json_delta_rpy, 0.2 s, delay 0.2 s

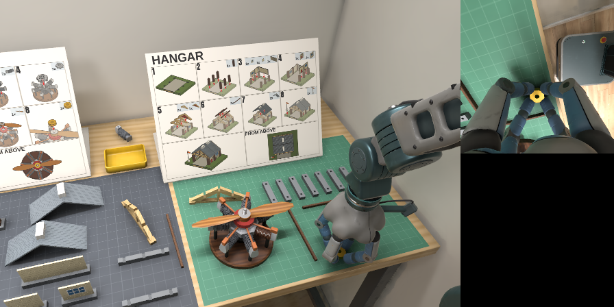R 457 -68 19, -1 -1 -100, -64 77 0, 23, tips 0 -21 157, 21 0 158, 0 21 158, -21 0 158. Base. Camera 48 234 688, 72 -11 -68, -10 -99 5

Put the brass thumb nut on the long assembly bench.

{"arm": {"position": {"x": 0.9, "y": 1.9, "z": 17.7}, "rotation": {"roll": -0.1, "pitch": -0.5, "yaw": -0.5}, "grip": 0.25, "ring": {"ring_x": -0.1, "ring_y": 0.0, "ring_z": 0.5}}}
